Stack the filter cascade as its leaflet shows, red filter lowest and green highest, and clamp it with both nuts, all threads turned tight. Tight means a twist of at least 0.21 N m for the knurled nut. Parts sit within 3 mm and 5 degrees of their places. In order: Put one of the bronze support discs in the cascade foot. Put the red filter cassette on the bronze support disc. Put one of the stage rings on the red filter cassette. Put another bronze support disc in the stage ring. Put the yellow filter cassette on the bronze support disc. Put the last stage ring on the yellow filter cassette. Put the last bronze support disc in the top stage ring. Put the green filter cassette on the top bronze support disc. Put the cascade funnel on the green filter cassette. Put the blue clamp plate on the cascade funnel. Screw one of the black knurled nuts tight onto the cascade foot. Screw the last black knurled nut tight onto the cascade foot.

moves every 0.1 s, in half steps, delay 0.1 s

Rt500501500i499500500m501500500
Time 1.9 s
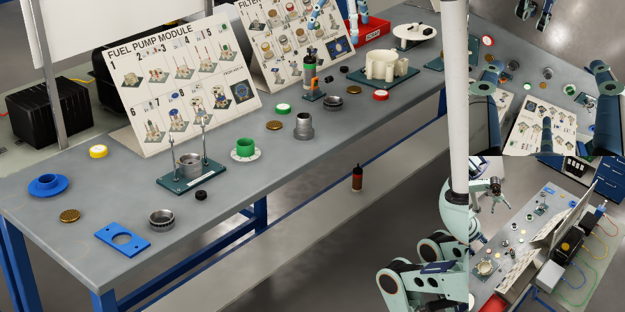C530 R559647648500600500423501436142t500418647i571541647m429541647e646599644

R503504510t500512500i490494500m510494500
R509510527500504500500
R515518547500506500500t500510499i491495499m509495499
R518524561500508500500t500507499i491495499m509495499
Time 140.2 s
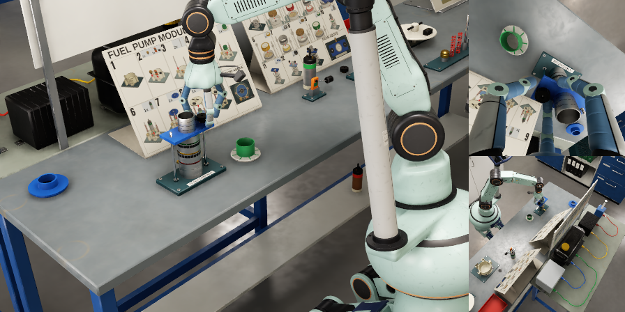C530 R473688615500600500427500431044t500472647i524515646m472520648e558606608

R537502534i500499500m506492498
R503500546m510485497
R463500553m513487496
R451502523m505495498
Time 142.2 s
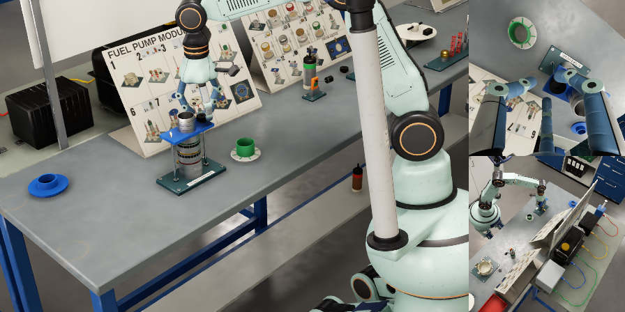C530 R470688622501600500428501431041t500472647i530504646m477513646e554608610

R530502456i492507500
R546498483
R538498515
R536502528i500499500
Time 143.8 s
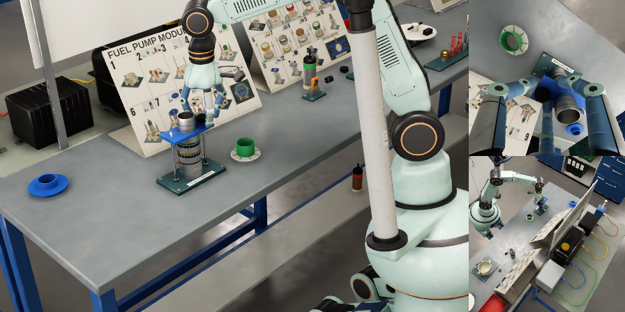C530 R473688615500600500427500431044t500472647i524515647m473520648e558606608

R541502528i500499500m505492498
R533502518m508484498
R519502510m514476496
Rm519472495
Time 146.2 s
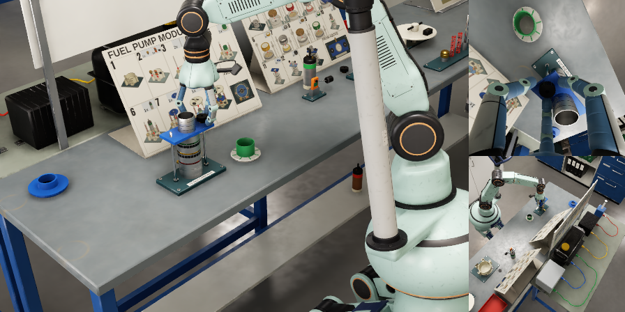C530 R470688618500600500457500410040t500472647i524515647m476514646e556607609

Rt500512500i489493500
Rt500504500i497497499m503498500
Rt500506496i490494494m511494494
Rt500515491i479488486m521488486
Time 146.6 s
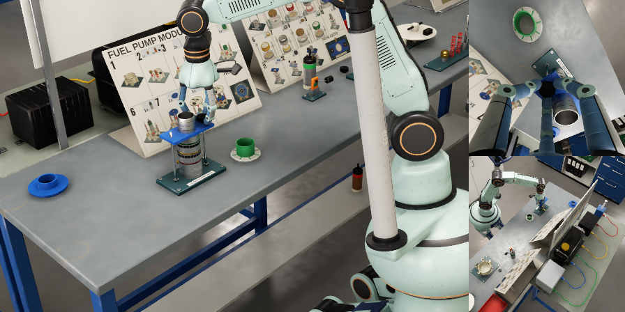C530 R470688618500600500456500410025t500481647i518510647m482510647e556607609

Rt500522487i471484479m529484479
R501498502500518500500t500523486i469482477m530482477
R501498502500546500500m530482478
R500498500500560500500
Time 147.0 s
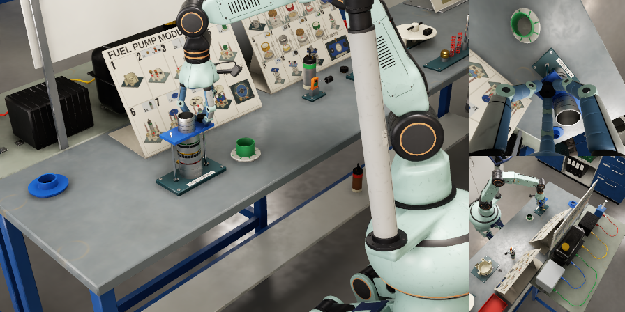C530 R470689618500600500452500413020t500483645i516510645m484510645e555607609

R502498499500564500500i469484478m527479479
R502498499500566500500i467487477m524477479
R503498498500564500500
R503498498498546501500i464490478m521475480
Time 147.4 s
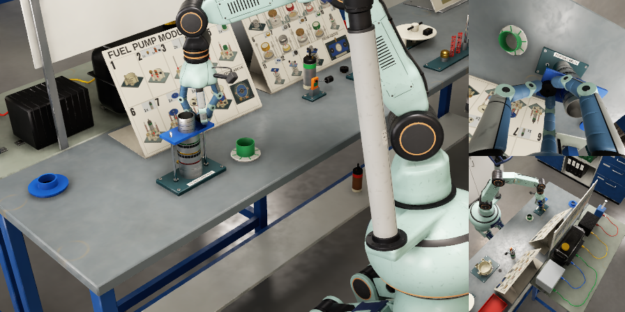C530 R470689618500600501414501448021t500483645i520505645m489513645e555608609

R503498496498522501500
Ri462492477m520474480
R503498496
Rt501520489i465490478m522480482
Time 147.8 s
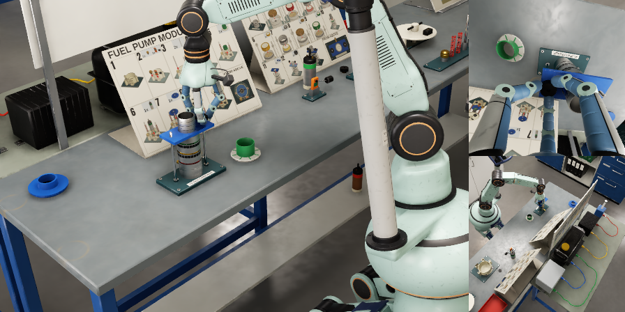C530 R470689618500600500408500461020t500483645i520505646m487510645e555607609

Rt500509496i484495493m510491494
Rt500499500i501500500m501502500
Rt500497500i502501500m498502500
Rt500496500i502502500m497502500
Ri502502500
hold
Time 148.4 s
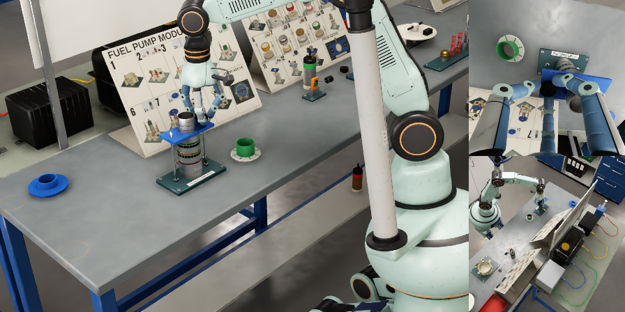C530 R470688618500600500408500462027t500480645i523506646m485513645e556607609

hold
R500500500500498500500
R500500500500470500500t500501500
R500500500500432500500m501500499
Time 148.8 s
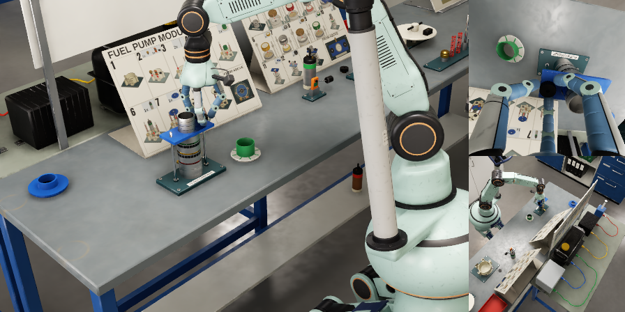C530 R470688618500600500408500462029t500479645i524507646m484513645e556607609

R500500500502410499500
R499500498502406499500
R499500498500432500500
hold
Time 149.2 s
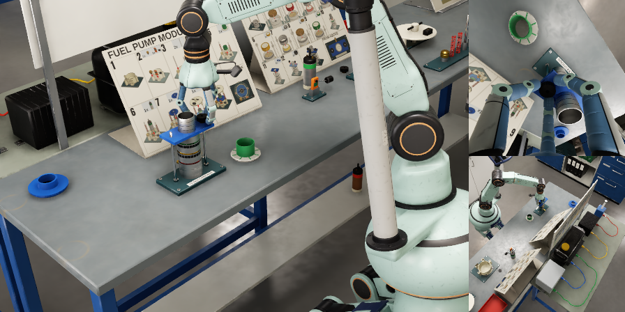C530 R470688618501600500451501413029t500480645i524507646m484513645e555607609

R500500500500496500500
R502500499
Rt500499501i496504500m496499501
Rt500502502i488500501m495499502
Rt500502501i489499500
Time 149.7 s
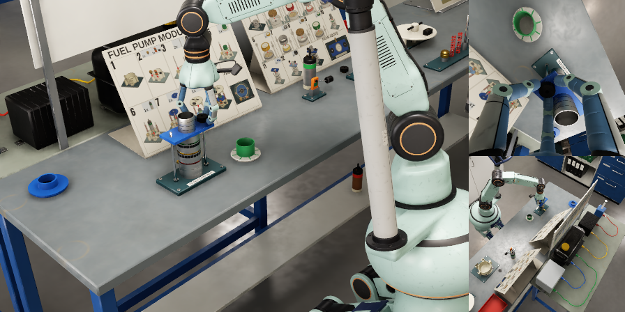C530 R470688618501600500457500410029t500479646i522509646m482513645e555607609

Rt500504500i494499500
Rt500502499i496499498m502499499
R498500501t500512494i483491490m515491492
Rt500522488i472484480m527485484
Rt500526484i467481473m530483479
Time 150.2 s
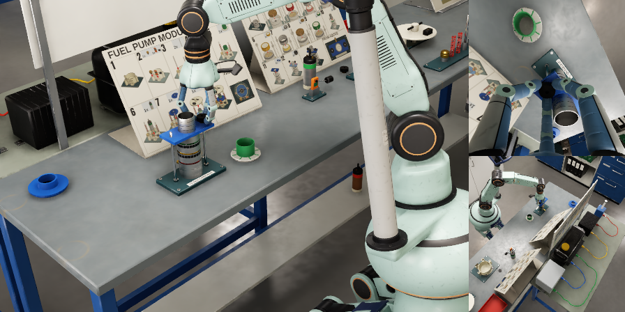C530 R470688618501600500456500410022t500482646i516509647m482511645e555607609

Rt500525485i467482474m529484480
R498498501501518502500i468482475
R498498501501544502500t500524486
R498498501500556500500i467483475m528483480
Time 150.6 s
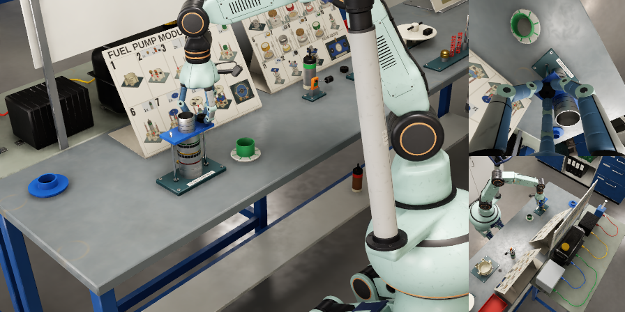C530 R470689618500600500448500415019t500484645i516506646m484511644e556607609

R498498501500556500500t500520489i469488480m522483485
R500496500500548500500t500517491i471493483m516483489
R500496500498538501500t500520489i467493480m516480486
R500498500498530501500t500522487i464493477m519476483
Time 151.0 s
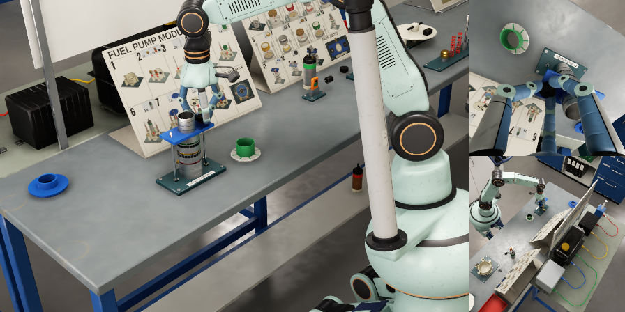C530 R470689618501600500420501440020t500484645i518502646m488515644e555607609

R500498500500522500500t500524486i461493474m520474481
R499498498500518500500i461495474m518472481
R499496498500516500500t501523486i460496475m518471481
R499496498500512500500t501523486m517470481
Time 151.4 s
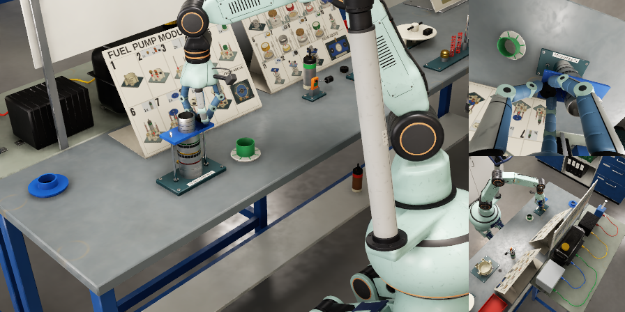C530 R470689618500600500411500454020t500484645i518500645m489516644e555607609

R499498498500510500500
R498498501500508500500t501523486i460498475m517468480
R498496501500506500500t501524486i460499475
R498496501501506502500t501523486i459500475m516467480
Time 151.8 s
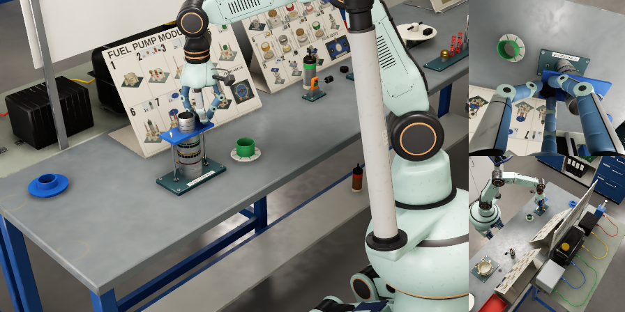C530 R470689618501600500409501458019t500484645i518501645m488515644e555608609

R500498500499506503500t502524486m516466479
Rt502524486i459501475
R498498501500504500500t502524486m517465479
Rt502524486i459501475m517465478
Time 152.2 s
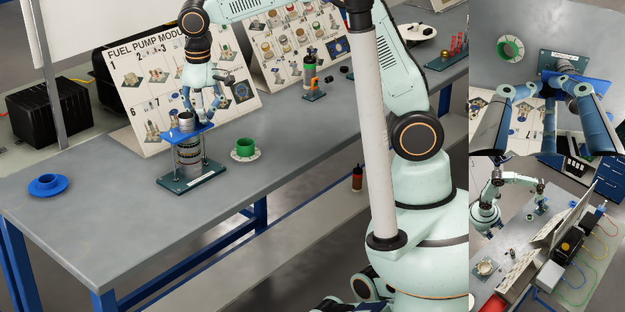C530 R470689617500600500408500460019t500484645i517502646m487514644e556607609

R498498501500504500500t502524486i458502475m517465478
Rt502524485m517465477
Rt502524485i459502474m517465477
Rt502522487i461499475m519468478
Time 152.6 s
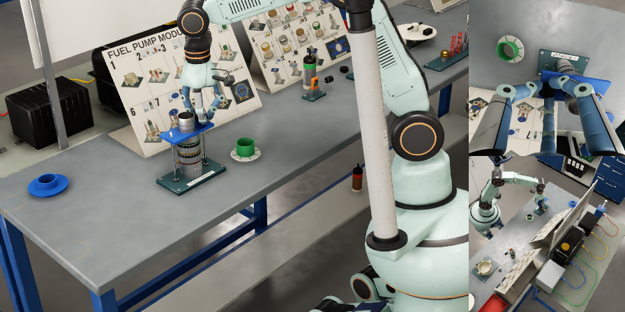C530 R470689617500600500408500461019t500484645i516503646m485513645e556607609

Rt501510495i481496491m512487492
Rt500499500i501500500m501500500
Rt500498500i502501500m498501500
Rt500496500i503503500m496502500
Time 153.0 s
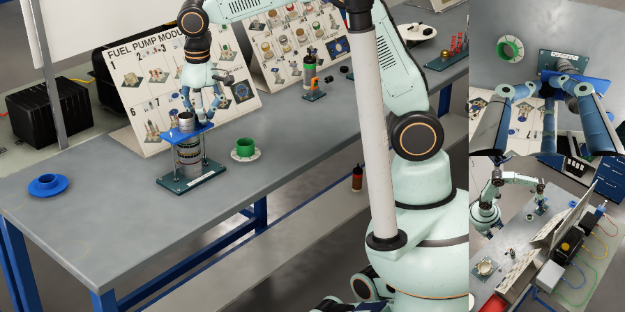C530 R470688617500600500408500461023t500482646i519502646m486514645e556607609

Rt500491500i507509500m490502501
Ri508510499m490502501
Rt500494501i505510500m494499501
Ri501505501
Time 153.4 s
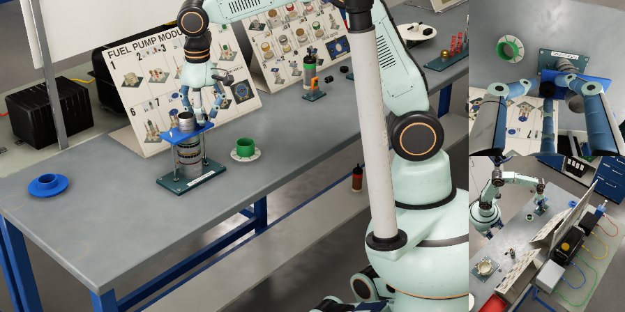C530 R470688618500600500408500462040t500473646i526511646m476516646e556607609

Ri498502501
hold
hold
R500478500
R501456502
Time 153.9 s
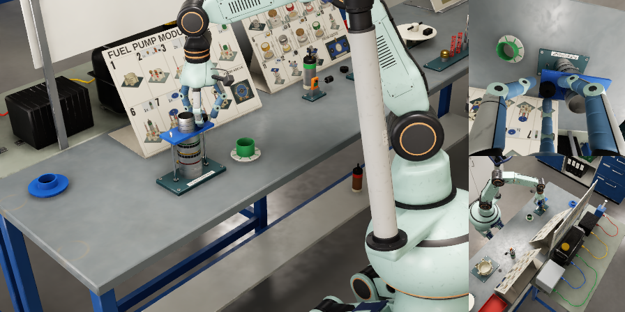C530 R470688618500600500407500462041t500472647i525514647m476515646e556607609

R503446501
R506444506
R518454524
R534466545
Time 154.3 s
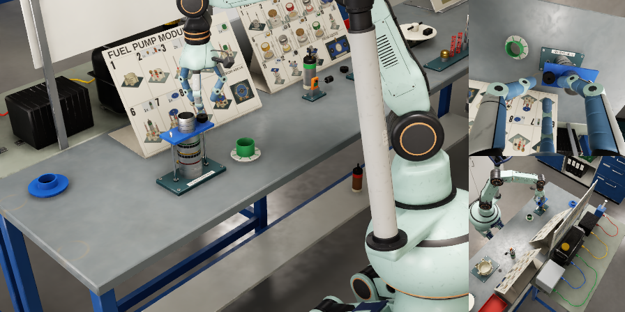C530 R471676619500600500408500462041t500472647i525514647m476515646e558606609

R551476566500498500500
R562484578
R566490585
R566496585502498499500
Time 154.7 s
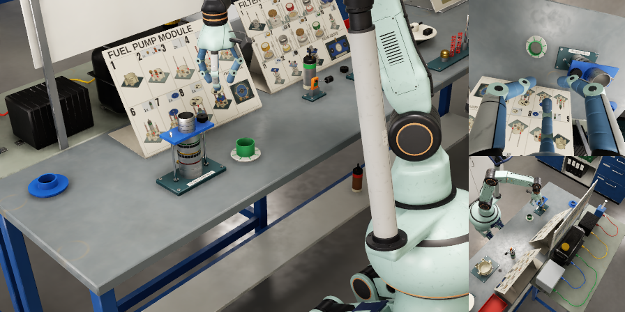C530 R483671634500600500408499461041t500472647i525514647m476515646e566603610

R567498586
R568500588502498499500
R567502586501496497500
R565500587
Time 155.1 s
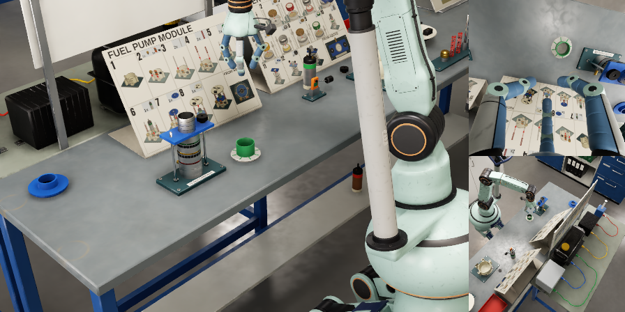C530 R498671653499600500409499460041t500472647i525514647m476515646e574601611

R566500589502498499500
R567500586502498499500
R566502585502498499500
R565502587502496499500
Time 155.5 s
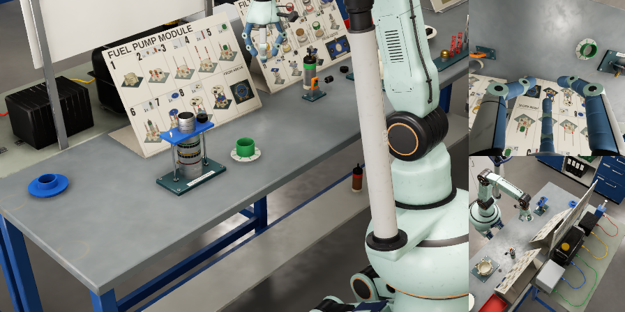C530 R513671672500600499409499458041t500472647i525514647m476515646e577601612

R566502589
R566500589503498498500
R565500587503498498500
R565500587502496499500
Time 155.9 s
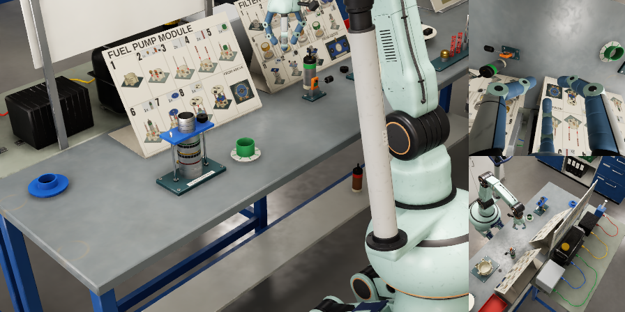C530 R526671689499600499410499456041t500472647i525514647m476515646e576602616

R566502589
R567502591502498499500
R566500589501496497500
R565500587
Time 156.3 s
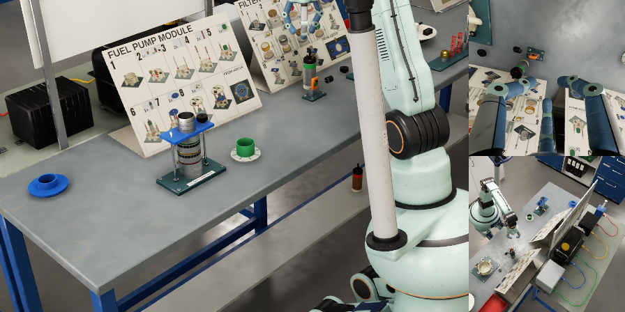C530 R543671711499600499411499454041t500472647i525514647m476515646e574606627

R565502587502498499500
R566502589502498499500
R566502589502498499500
R565508587502498499500
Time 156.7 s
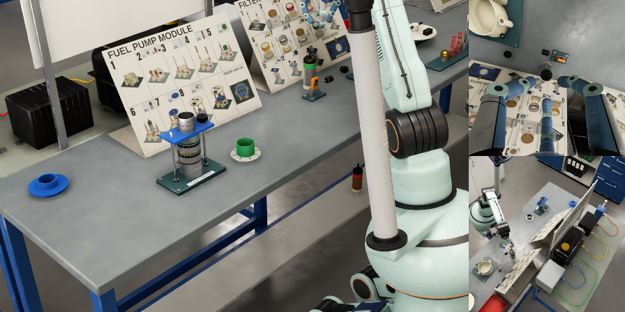C530 R558671730500600499412499452041t500472647i525514647m476515646e576614642

R563522584502498499500
R561538580502496499500
R552558572
R543576561
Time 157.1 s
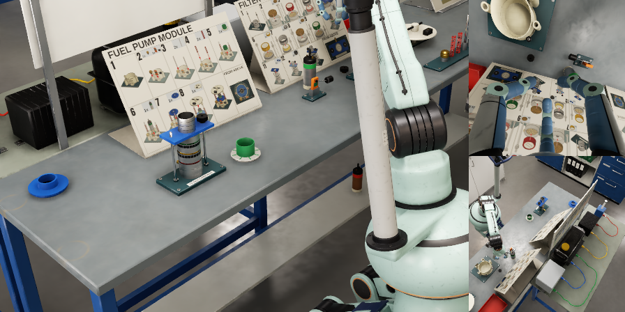C530 R572677748500600499414500450041t500472647i525514647m476515646e580627660

R533588546502498499500
R523596533
R514590520
R509580511
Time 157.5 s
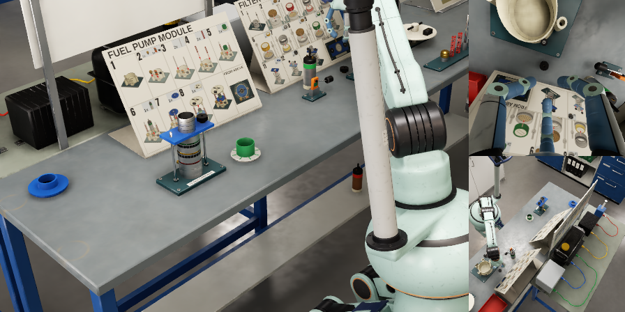C530 R579694756500600499414500449041t500472647i525514647m476515646e583637669

R504560503
R500540500
R500522500
R500508500500498500500
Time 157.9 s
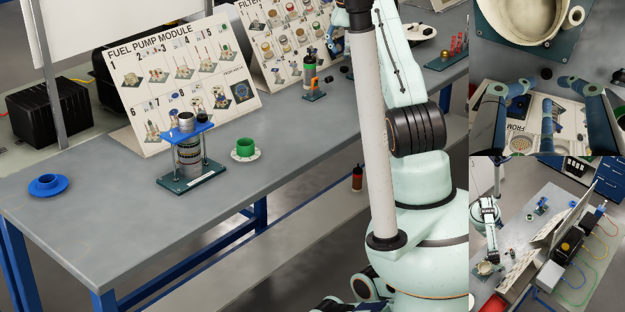C530 R580708757500600500414500449041t500472647i525514647m476515646e583639670

R500500500
hold
hold
hold
R500518500
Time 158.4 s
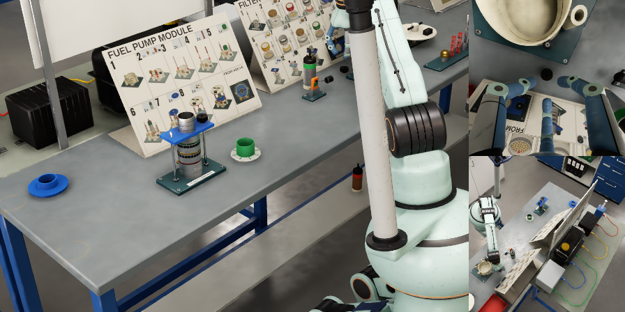C530 R580709757500600500415500448041t500472647i525514647m476515646e583639670

R503538501501500502500
R503548501
R503550498
R502542499
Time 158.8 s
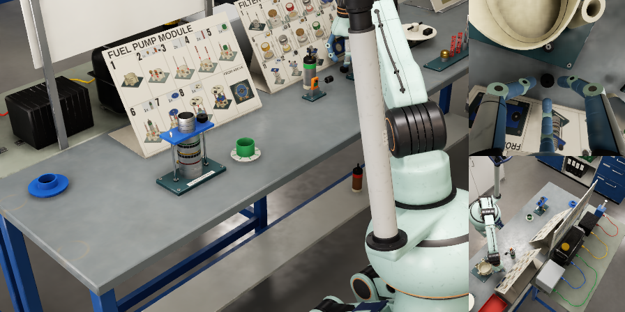C530 R580717757500600500415500448041t500472647i525514647m476515646e583640671

R500530500
R500516500
R500506500
hold
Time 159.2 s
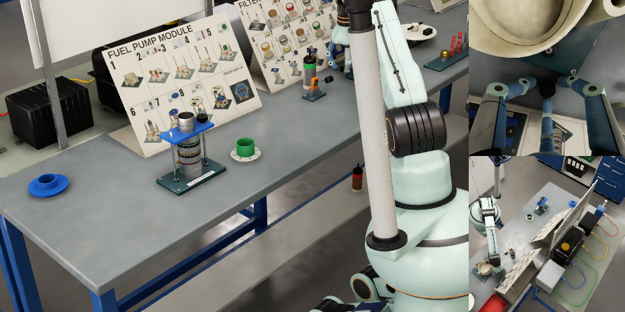C530 R581723757500600500415500448041t500472647i525514647m476515646e583641672

hold
Rt500512500i489494500m509494501
hold
Rt500505500i496498500m507496500
Rt500504498i494496497m506497497
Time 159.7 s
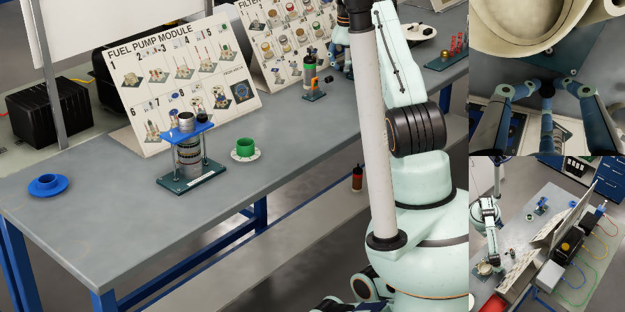C530 R581723757500600500415500448024t500481647i517510647m482511648e583641672

Rt500509496i488493494m511494494
Rt500510496i487493494m511493494
R500490500
R500470500
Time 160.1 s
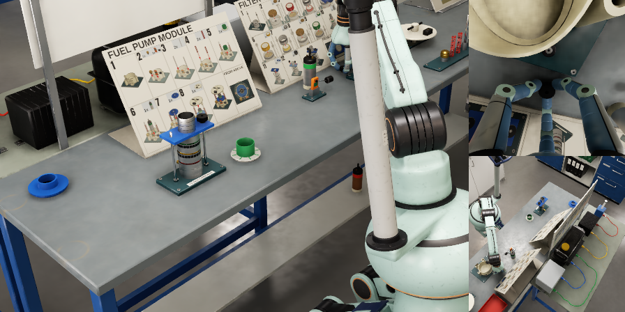C530 R581723757500600500415500448022t500482646i516509646m483510646e583641672

R500446500t500509496m512494494
R500426500500502500500i488494494
R498410497m512493494
R496400493500504500500t500510495i487493493m513492493
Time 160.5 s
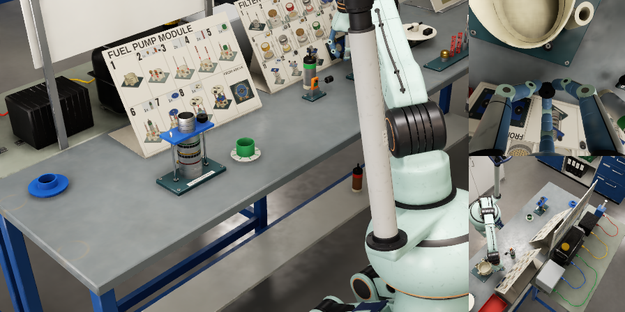C530 R580710757500600500414500449021t500482646i516509646m483510646e583639670

R490396487500504500500t500511495i486493493m514492493
R483398478500504500500t500512495i484492492m516491492
R474402466498506501500
R466412455498506501500
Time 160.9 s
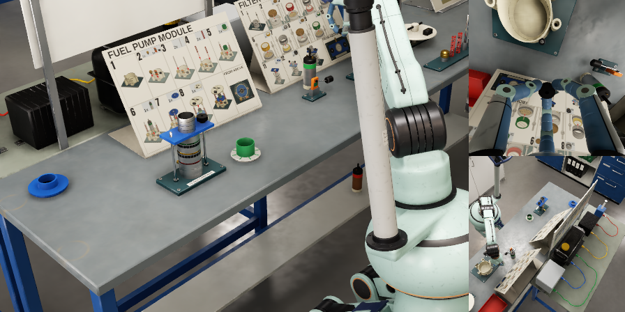C530 R578687754500600501413500451021t500482646i516509646m483510646e583634667

R455428445500506500500t500512494m516491491
R446444432499506498500
R439462424497506499500
R436478419498508501500
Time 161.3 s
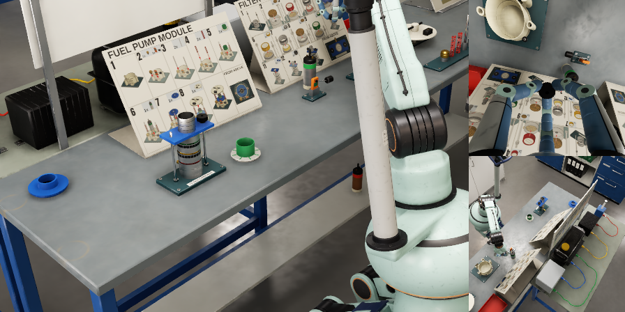C530 R567672741500600501410501456021t500483646i516509646m483510646e579623656

R434490415498508501500
R433496414498508501500
R432500416498508501500
R433500418498508501500
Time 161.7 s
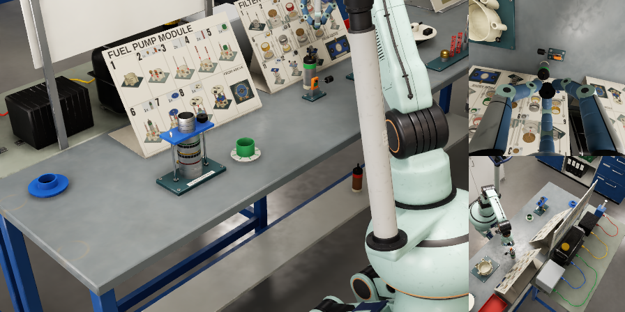C530 R552670722500600501408500461021t500483646i516509646m483510646e575612639

R435500417500508500500
R435500417500508500500
R434500415498508501500
R432500416498508501500
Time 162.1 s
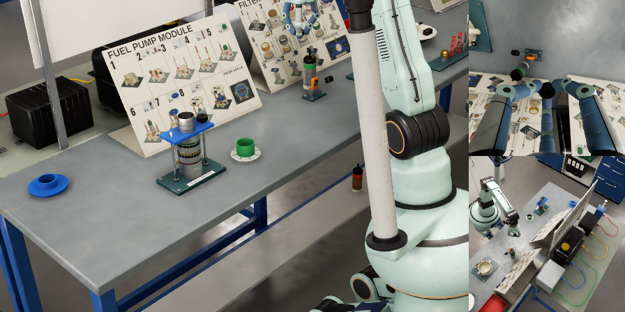C530 R537671704500600501406501467021t500483646i516509646m483510646e574605625

R434500420498508501500
R436500419498508501500
R434500415498508501500
R432498416498508501500
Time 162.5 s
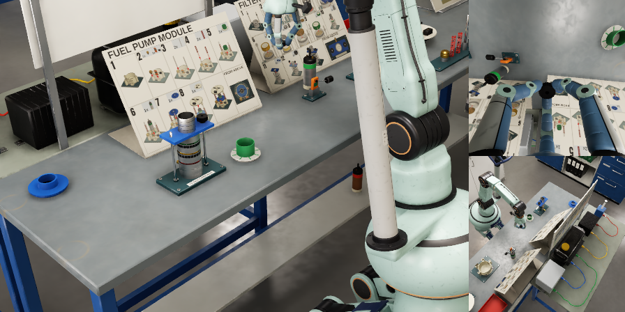C530 R524671688501600501404501473021t500483646i516509646m483510646e575602616

R434500420497508502500
R433500418497508502500
R433500418498508501500
R431500417498508501500
